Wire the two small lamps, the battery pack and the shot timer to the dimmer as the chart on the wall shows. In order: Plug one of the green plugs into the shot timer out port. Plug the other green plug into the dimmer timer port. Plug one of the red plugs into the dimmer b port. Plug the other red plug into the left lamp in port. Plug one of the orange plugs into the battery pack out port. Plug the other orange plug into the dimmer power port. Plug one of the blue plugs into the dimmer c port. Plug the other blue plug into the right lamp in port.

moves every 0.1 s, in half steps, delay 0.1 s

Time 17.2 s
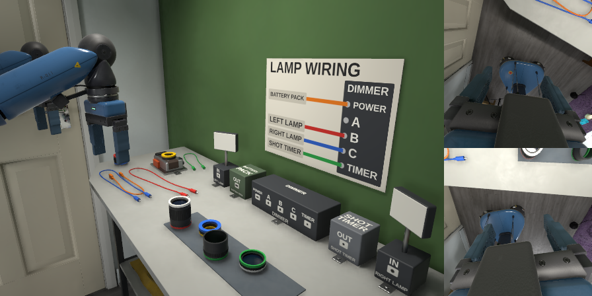C517 R435555423500600500576500435094e377519372 L361555492500600500576500435094e300517445

hold
B501500500
B504500502
R500500500 L500500500 B509500503
B513500505
B517499506
B520499508
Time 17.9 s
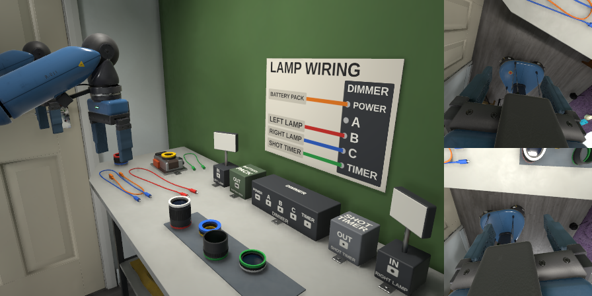C517 R436555426500600500577500436094e379519376 L362555495500600500576500436094e302517447

B524500509
B527500510
B529499511
B531499512
B533500513
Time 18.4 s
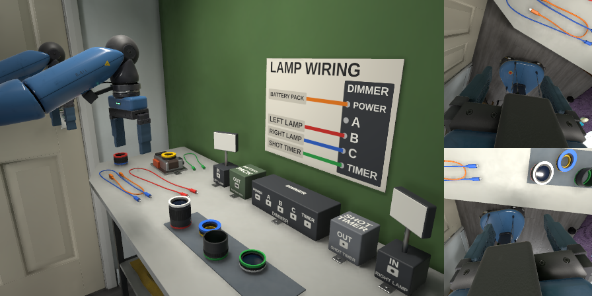C517 R443555441500600500579500438094e388519389 L367555507500600500579500438094e308517457

B535500513
B535499513
B535499513
B535499514
B534500513
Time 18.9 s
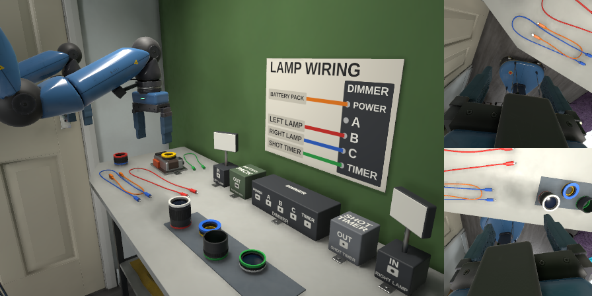C517 R452555463500600500582500442094e400519407 L373555525500600500582500442094e317517472

B533500512
B531499512
B529499511
B526500510
B523500509
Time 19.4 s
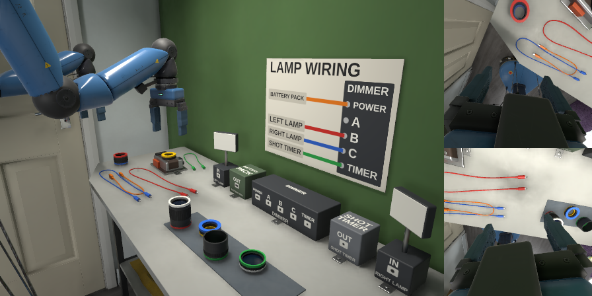C517 R460555484500600500584500446094e410519425 L377555542500600500584500446094e324517486

B519499507
B516499506
B512500505
B508500503
hold
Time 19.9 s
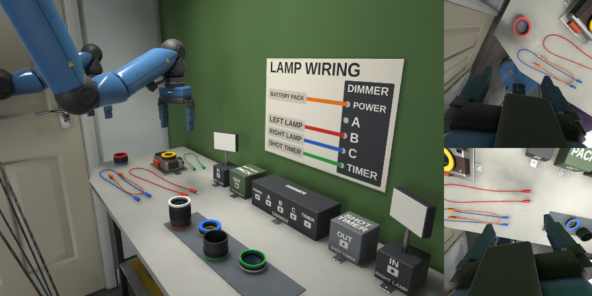C517 R463555496500600500586500449094e415519436 L379555552500600500586500449094e327517495

hold
hold
hold
hold
hold
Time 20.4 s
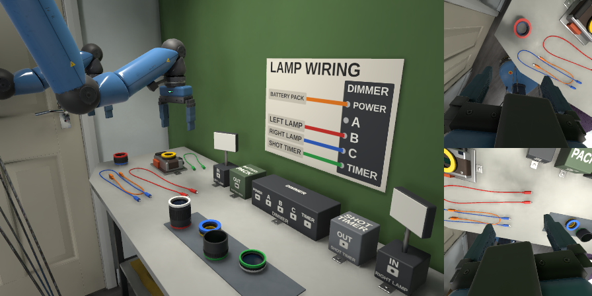C517 R463555496500600500586500449094e415519436 L379555551500600500586500449094e327517495

R504496509500510500460 L490490505505502497460
R505490518500522500460 L476478512510504493460
R507482533501538498460 L457460519518504489460
R512474545502554499460 L441444524525506484460
R513470554502564499460 L430436527530508482460
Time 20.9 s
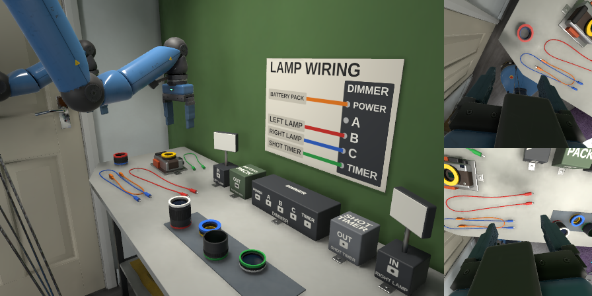C517 R465553501501600500572500431069e419517442 L373548555507599510584500446067e320520490

R515470556503568497467 L426432531531510480470
R516470559501570496500 L426430533531510478500
R516470559501570498500 L426430533531510478500
R517468557501572498500 L426428531531510478500
R517470557501570496500 L429428529530508477500
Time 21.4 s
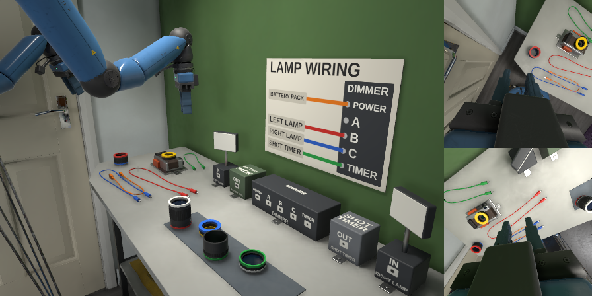C517 R469545516503600500522499402028e424511453 L355531563527590534579499439030e310523482

R517470557501570496500 L431430528529508479500
R517468557501570496500 L436436525526508481500
R517468557501570496500 L453452519520506483500
R515470556499572498500 L469470514512504489500
R515470556499572498500 L486486506506502495500
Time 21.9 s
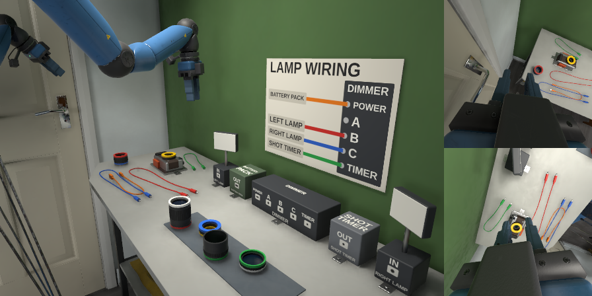C517 R474537531505600497456500410028e430499467 L337514569546572551574500433030e305523479

R517468557499570498500 L498494501502500499500
R516470553501566498500
R513474548501560498500
R508480536499544498500
R504484522500528500500 L498500499
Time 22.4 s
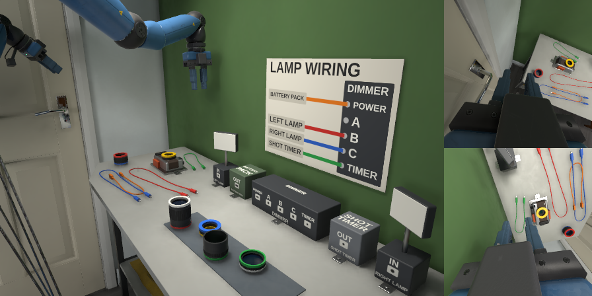C517 R478529546503600492411500454028e436479482 L336512570548570553574500433030e305523479

R501492511500514500500
R501498502
hold
hold
hold
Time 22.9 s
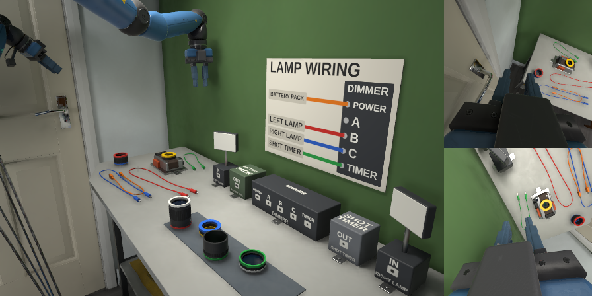C517 R479527549503600491406500467028e438473485 L335512570548570553574500433030e305523479

R500504500 L500504500
R500510500e501516498 L500512500e500512500
R500520500e499528498 L500520500e499524502
R500528500e501534498 L500528500e499532502
R500534500e500538500 L500534500e500536500
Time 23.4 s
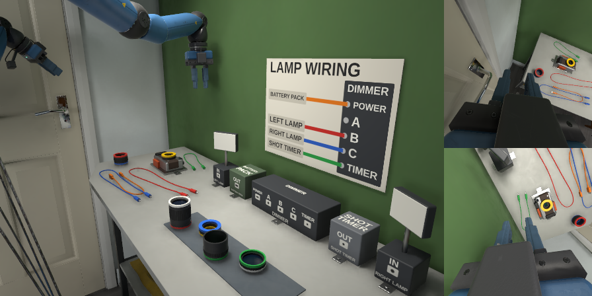C517 R479531549503600491406500466028e437477485 L336515570548570553574500433030e305528479

R500544500e501544498 L500544500e501540498
R500550500e501544498 L500550500e500542494
R500550500e501544498 L499550498e500542492
R500546500e501544498 L499546498e499542496
R500544500e501544498 L500544500e501542498
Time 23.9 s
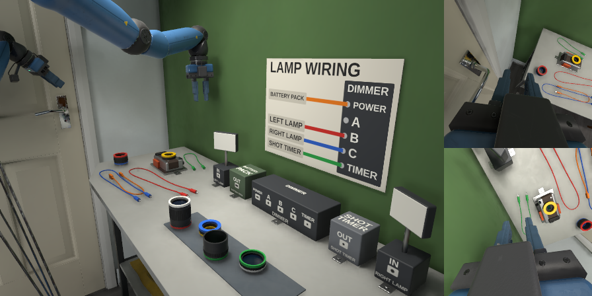C517 R479543549503600491406500466028e437487485 L336527570548570553574500433030e305537478

R500542500e501544498 L500542500e500542500
R500542500e499546498 L500542500e500542500
R500542500e499546498 L500542500e500542500
R498542499e501546498 L500542500e500542500
R498540499e500544500 L500538500e499542502
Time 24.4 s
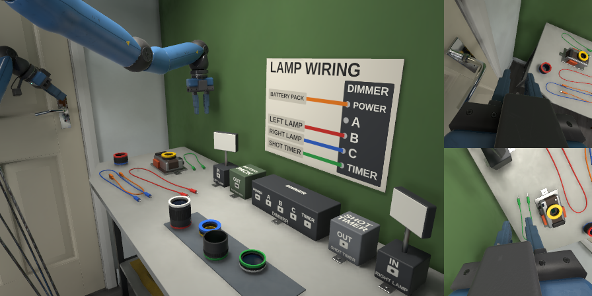C517 R479556549503600491406500466028e437501485 L336541570548570553574500433030e305551477

R500540500e501544498 L500540500e499542502
R500542500e501544498 L500544500e500542500
R501542498e501544498 L500542500e500542500
R501542498e501544498 L498540499e500540500
R500542500e500542500 L498542499e501540498
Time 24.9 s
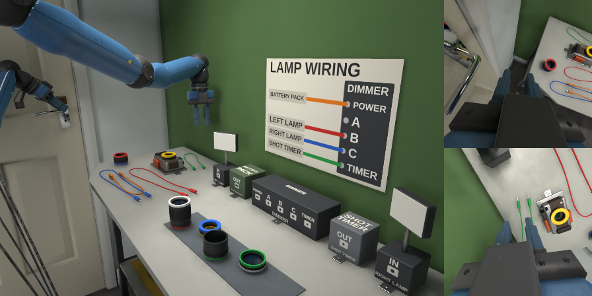C517 R479568549503600491406500466028e437513485 L336552570548570553574500433030e305563478

R500540500e500542500 L501540498e500540500
R500538500e500542500 L501538498e500542500
R500540500e500544500 L500540500e499542502
R500542500e500544500 L500544500e500542500
R500540500e500544500 L500540500e500542500
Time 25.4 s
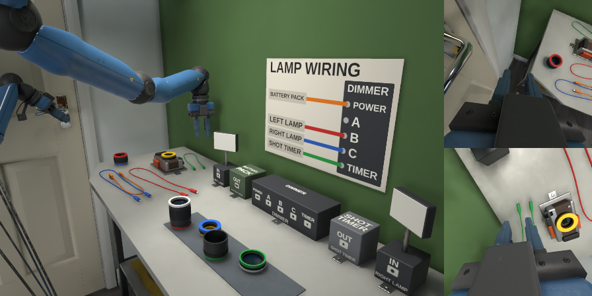C517 R479578549503600491406500466028e437522485 L336562570548570553574500433030e305572478

R500540500e500544500 L500540500e500540500
R500542500e500544500 L500542500e500542500
R500544500e500544500 L500544500e501542498
R500542500e500544500 L500542500e500542500
R500538500e501544498 L498538499e499542502
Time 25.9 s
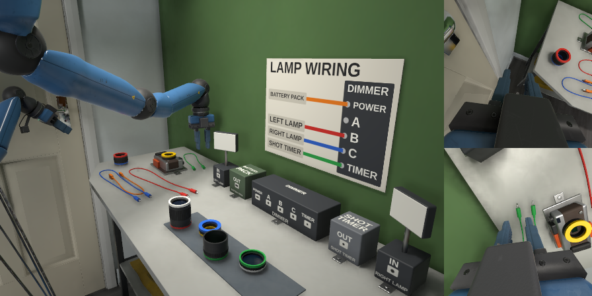C517 R479590549503600491406500466028e437534485 L336574570548570553574500433030e305584478

R500534500e500544500 L498532499e500542506
R500526500e500538500 L500524500e500536508
R500516500e500524500 L501518498e501522504
R500506500 L501510498
hold
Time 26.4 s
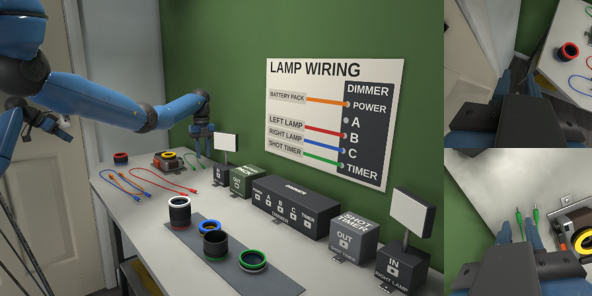C517 R479598549503600491406500466028e437544485 L336582570548570553574500433030e305594479

hold
hold
R500504500500500500495
R499510502
R496518505
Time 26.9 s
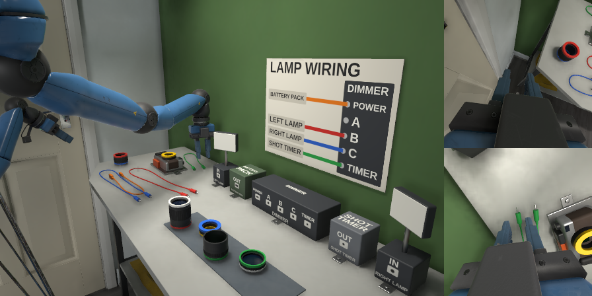C517 R479599549503600491406500466028e438544485 L336583570548570553574500433030e305594479

R494530507
R496536507501502498500
R498536506
R499530504
R498522501
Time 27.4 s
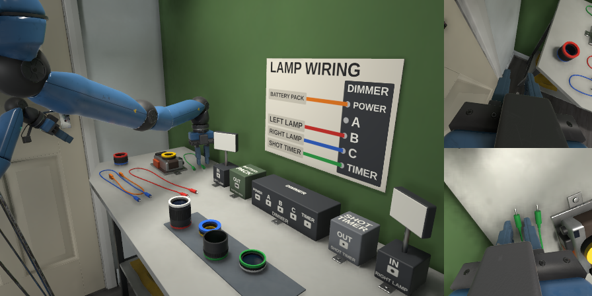C517 R478607551503600491405500467023e437541487 L336583570548570553574500433030e305594479

R499512502
R500504500
hold
hold
hold
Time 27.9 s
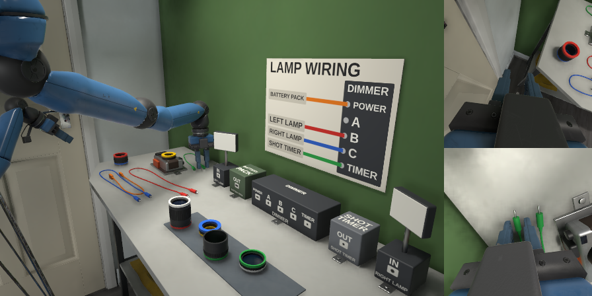C517 R478610551503600491405500467023e437541487 L336583570548570553574500433030e305594479

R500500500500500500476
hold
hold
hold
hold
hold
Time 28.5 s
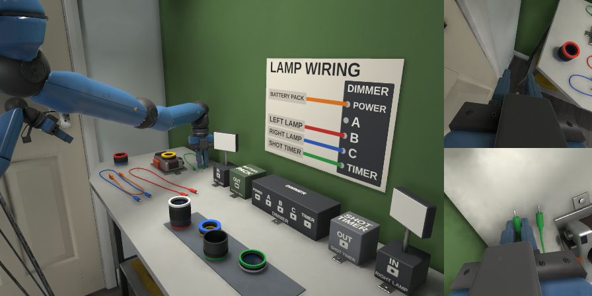C517 R478610551503600491405500467011e437540487 L336583570548570553574500433030e305594479

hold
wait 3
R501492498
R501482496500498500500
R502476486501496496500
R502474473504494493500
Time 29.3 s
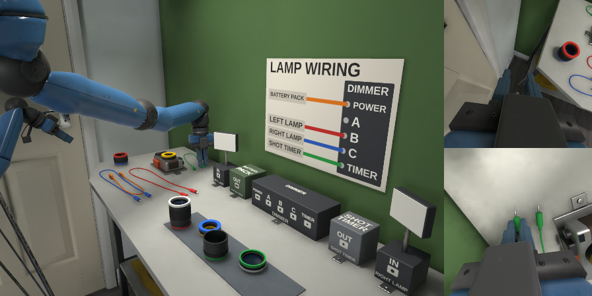C517 R478608551503600491406500467011e437542486 L336583570548570553574500433030e305594479

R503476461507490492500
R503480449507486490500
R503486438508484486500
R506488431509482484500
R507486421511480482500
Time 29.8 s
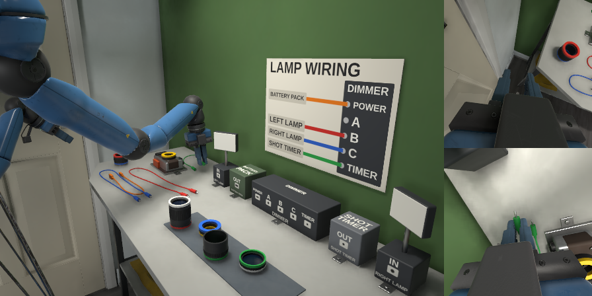C517 R479602538515599501411514456011e430568469 L336583570548570553574500433030e305594479

R507486410516476482500
R510486401516474482500
R516484396514472481500
R530488396504470485500
R546494399493472488500
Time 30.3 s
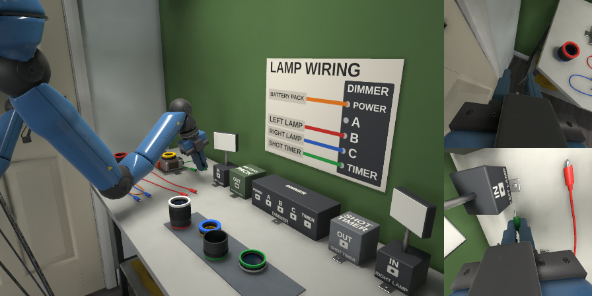C517 R482597512530594519429535439011e423585446 L336583570548570553574500433030e305594479

R558500402484472489500
R564502402480472490500
R568500403481472488500
R568500403481472486500
R568498403481472486500
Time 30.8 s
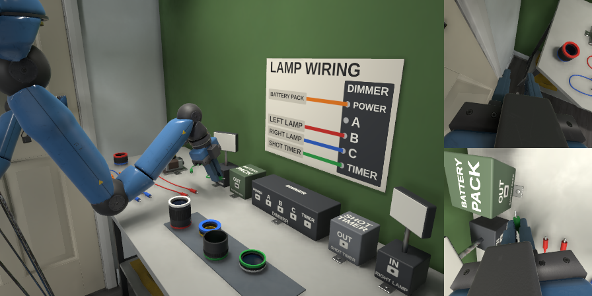C517 R498597485535593515452531418011e426587435 L336583570548570553574500433030e305594479

R568498403484472485500
R568498403484472485500
R565498405483470487500
R565500406480468490500
R565500406478466496500
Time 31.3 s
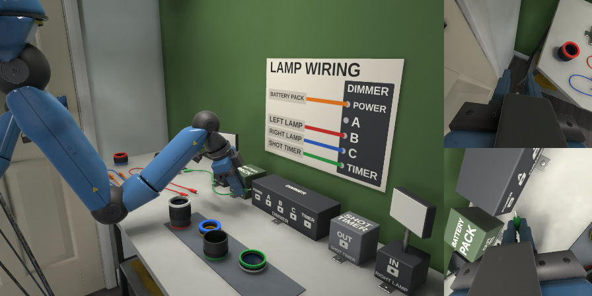C517 R516597458542590511481521404011e430588426 L336583570548570553574500433030e305594479

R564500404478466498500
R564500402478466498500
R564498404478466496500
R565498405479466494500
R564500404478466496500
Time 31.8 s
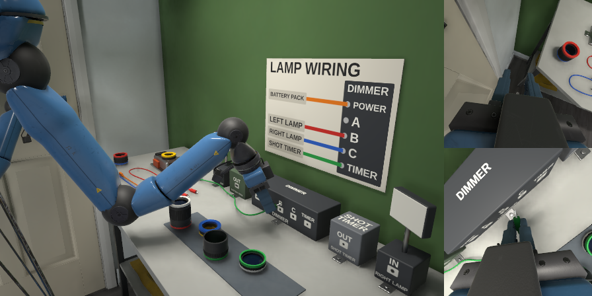C517 R532597435542591507510503401011e439584420 L336583570548570553574500433030e305594479

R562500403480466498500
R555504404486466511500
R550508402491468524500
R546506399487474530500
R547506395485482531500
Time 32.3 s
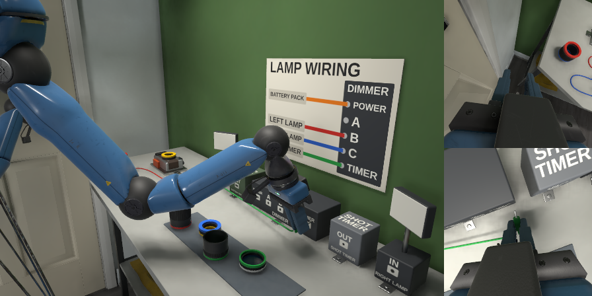C517 R546599413530595510545495411011e455574411 L334584571548570553574500433030e304594479

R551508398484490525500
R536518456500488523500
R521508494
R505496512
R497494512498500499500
